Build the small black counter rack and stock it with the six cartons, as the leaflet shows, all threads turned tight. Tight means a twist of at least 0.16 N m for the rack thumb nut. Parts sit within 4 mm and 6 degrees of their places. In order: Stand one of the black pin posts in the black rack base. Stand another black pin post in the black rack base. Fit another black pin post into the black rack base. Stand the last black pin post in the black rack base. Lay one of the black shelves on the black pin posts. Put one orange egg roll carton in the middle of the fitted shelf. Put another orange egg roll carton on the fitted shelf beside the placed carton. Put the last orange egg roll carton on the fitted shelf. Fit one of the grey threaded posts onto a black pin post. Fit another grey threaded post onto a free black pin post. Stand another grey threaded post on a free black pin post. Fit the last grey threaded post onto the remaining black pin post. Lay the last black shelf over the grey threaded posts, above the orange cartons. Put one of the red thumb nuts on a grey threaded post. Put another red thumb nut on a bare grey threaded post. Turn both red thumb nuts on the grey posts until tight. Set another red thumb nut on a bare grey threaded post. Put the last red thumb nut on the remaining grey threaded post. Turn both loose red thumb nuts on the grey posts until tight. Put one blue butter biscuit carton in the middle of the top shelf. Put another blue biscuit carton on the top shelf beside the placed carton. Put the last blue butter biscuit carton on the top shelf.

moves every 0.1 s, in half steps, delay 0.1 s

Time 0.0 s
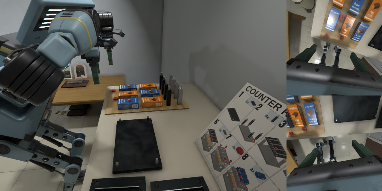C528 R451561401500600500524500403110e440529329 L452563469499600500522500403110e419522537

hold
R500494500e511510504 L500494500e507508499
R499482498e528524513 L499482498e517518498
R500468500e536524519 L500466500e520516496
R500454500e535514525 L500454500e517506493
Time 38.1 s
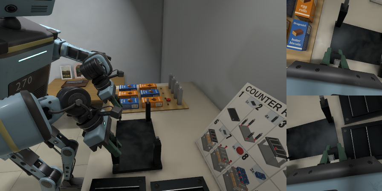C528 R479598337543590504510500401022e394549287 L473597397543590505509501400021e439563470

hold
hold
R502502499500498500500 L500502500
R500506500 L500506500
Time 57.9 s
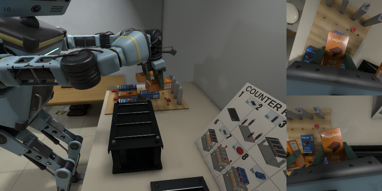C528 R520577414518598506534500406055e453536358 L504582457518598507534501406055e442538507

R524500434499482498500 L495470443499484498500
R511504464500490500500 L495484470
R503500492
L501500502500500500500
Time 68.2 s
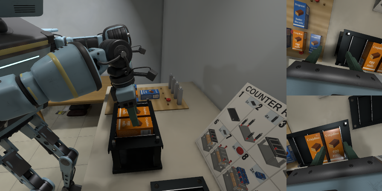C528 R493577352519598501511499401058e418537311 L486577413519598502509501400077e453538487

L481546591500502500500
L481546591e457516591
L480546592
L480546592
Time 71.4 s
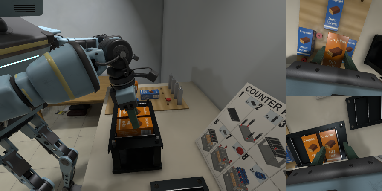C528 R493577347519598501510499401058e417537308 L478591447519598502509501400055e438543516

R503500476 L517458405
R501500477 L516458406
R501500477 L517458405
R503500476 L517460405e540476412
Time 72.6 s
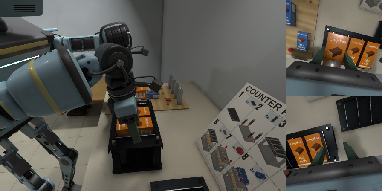C528 R494577334519598501511499401058e415537303 L489572386519598503508501400055e456533457

L502500490
hold
hold
L502514506
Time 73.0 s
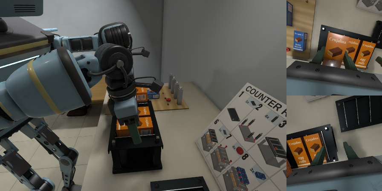C528 R495577334519598501511499401058e415537303 L489572385519598502508501400055e456533456

L506530510
L505536509
L500534503
L500520500499500498500
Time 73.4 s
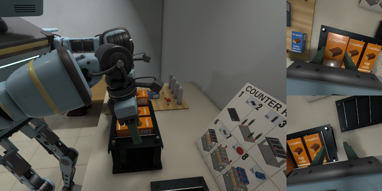C528 R495577334519598501511499401058e415537303 L490579386519598502508501400055e456537457

L500506500
hold
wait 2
L500504500501500502500
L499508498
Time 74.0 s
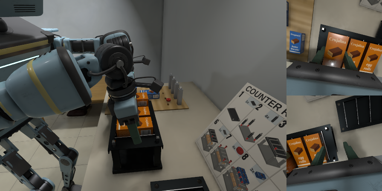C528 R495577334519598501511499401058e415537303 L490580386520598502508500400055e456537458

L499510498
L499508498
L499506498
L500504497
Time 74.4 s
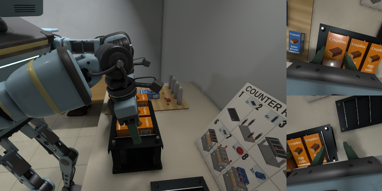C528 R495577334519598501511499401058e415537303 L490582386519598502508501400055e456538457

L502504496
L500504494
L500506497
L500510500
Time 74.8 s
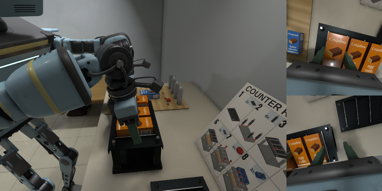C528 R495577334519598501511499401058e415537303 L490583385519598502508501400055e456539457

L500512500
L500510500
L500510500
L500510500
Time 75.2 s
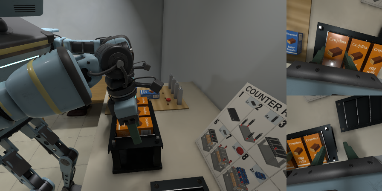C528 R495577334519598501511499401058e415537303 L490585385519598502508501400055e456540457

hold
hold
R500500500500500500495 L500502500500500500503
hold
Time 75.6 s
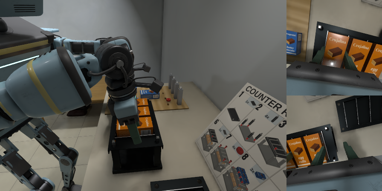C528 R495577334519598501511499401058e415537303 L490586385519598502508501400055e456541457

hold
hold
L499494498
L500470500e500476500
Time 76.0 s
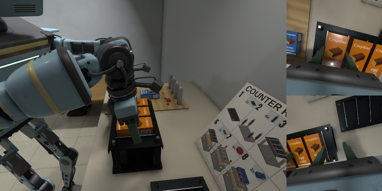C528 R495577334519598501511499401053e415537303 L490586385519598502508501400058e456541457

L504444502500502497500
L531442505499508493500
R501500502502502499500 L560460508498516486500
R519496507501510492500 L581486514498522480500
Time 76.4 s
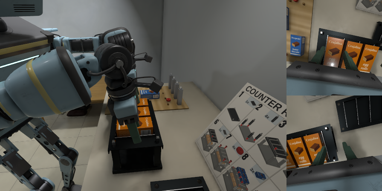C528 R495577334519598501510500400053e415537303 L497576386525597500502499400058e456534457

R536494514498518483500 L591508516499524477500
R541494517497522479500 L593522514497524476500
R543494515497522479500 L593524514496526477500e502514514
R543498515497522479500e510494520 L591526513496526477500e501516513
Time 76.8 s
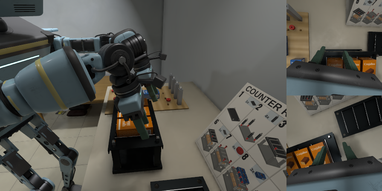C528 R503576337533594496494498400053e417537307 L517579389540591492483499402058e456537459

R542502514497522479500 L588524513497524476500e499520508
R542510514498522480500 L576522510497520479500e500520503
R542518514498522480500 L562518510497518481500
R540522515497522479500 L535512504
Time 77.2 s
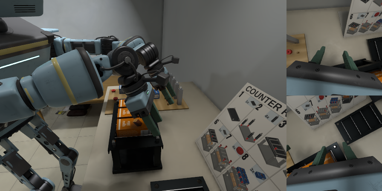C528 R513578341546588487477498403053e419538312 L534584391552584482467500406058e456541460

R536520514498520480500
R521510508499512487500
R506504500
hold
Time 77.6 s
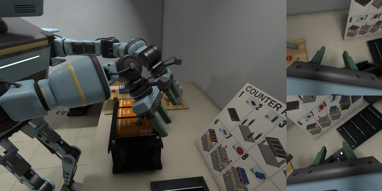C528 R518581343553583482467500405053e420540317 L535584391552583481466500406058e456541460

L501500502
B500500501
B504503509
B510508523
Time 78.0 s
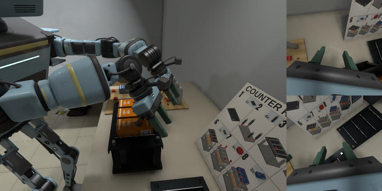C528 R518580344553583482469500405053e422540317 L536584393553583482467501406058e456541461

B516513538
B521517551
B525521561
L500500500 B527523567
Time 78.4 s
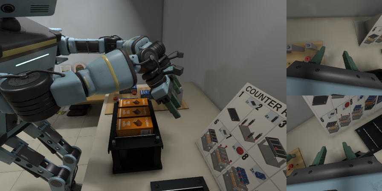C528 R536581376555583491483500401053e444540335 L546584427555583490481501402058e457541483

B527523568
B526522566
B523520559
B519516548
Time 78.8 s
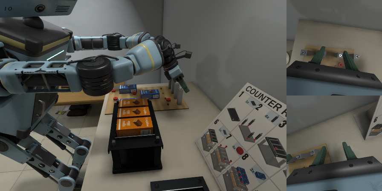C528 R552581423556583501503500400053e470540364 L552584475556583501501500400058e453541511

B514511535
B508506520
hold
hold
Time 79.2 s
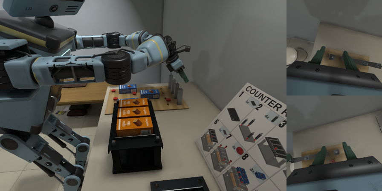C528 R555581441556583505510499401053e478540376 L551584492555583505508500400058e450541521

hold
hold
hold
hold
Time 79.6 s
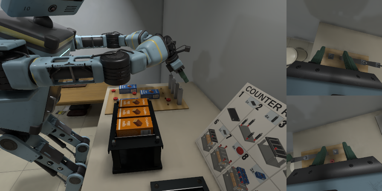C528 R555581440556583505510500401053e477540375 L551584491555583505508500400058e450541521

hold
hold
R498530504 L497526503500500500494
R497562508 L495552504500498500500
R498582507498500501500 L497570503
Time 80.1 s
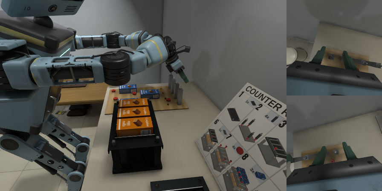C528 R554585440556583506510500401053e477544376 L550588491555583505509501400052e450544521

R500582503 L500570500
R499578498 L500568500
R499564498 L500554500
R500538500 L500532500
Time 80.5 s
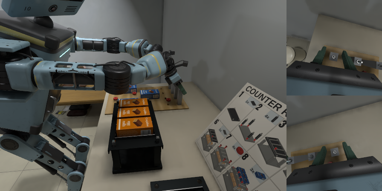C528 R554603441555583505510499401053e476553377 L550603492555583505509500400052e449552520

hold
hold
L499500498
hold
hold
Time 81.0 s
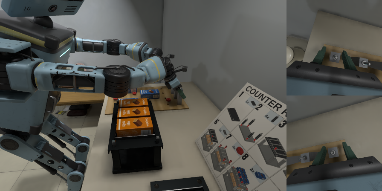C528 R554606441555583505510499401053e476553378 L550605492555583505509500400052e449552520

R500500500500500500460 L500500500500500500460
R500500500500500500460 L500500500500500500460
R500500500500500500460 L500500500500500500460
R500500500500500500463 L500500500500500500469
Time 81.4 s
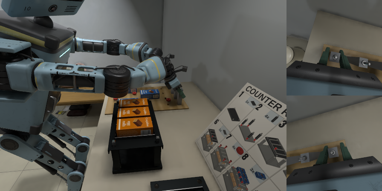C528 R554606441555583505510499401023e476553378 L550605492555583505509500400022e449552520

hold
hold
R499484496e505486493 L499482498
R496458490500498500500e507472478 L497450497e501470510
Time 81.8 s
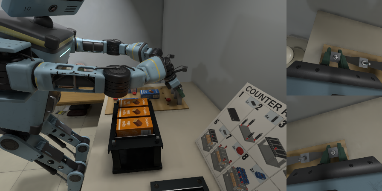C528 R554605440555583505510499401022e476552377 L550604491555583506509500400021e449552520

R491440471 L494420490e502454511
R479440446500496500500 L484404479500498500500e501450510
R473444427500494500500 L481398469e501450504
R471448419500492500500 L480396465500496500500e503448497
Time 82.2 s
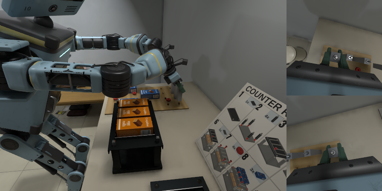C528 R550592430556583507513499401022e477546361 L547584487556583506510500401021e449541522

R470454417500492500500 L470416451
R470454417500494500500 L458440431500494500500
R470454417498494501500 L450462416500492500500
R471452416498492501500 L448476410500492500500
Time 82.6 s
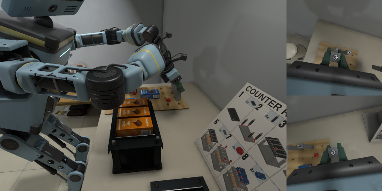C528 R544581412555583509519499402022e474543340 L538570473556583509515500401021e451534519

R471452416501492502500e469478416 L445484407500492500500e512482463
R470454417501494502500e464478420 L443484409500492500500e513480457
R471454419500494500500e461480425 L443482409498492501500e513482451
R472454420500494500500 L445484410498492501500e515486441
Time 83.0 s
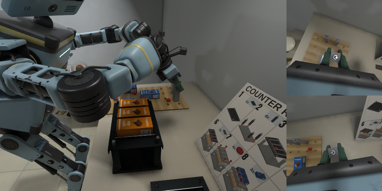C528 R537571393555583513524499403022e466538322 L526566453555583512521500402021e453530510

R473458427500494500500 L451484418500492500500e512488441
R478464442500494500500 L458486431500494500500e509486447
R487478461 L470492454500496500500
R495490483 L488496481
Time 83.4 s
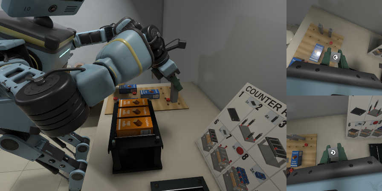C528 R532563380554583515528500404022e458536311 L516563438554583515526500403021e455528500

hold
hold
hold
B498498495
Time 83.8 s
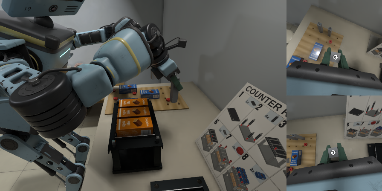C528 R532563380554583515528499404022e458536311 L516563438554583515526500403021e455528499

B493492481
B486484463
B481480452
B481479450
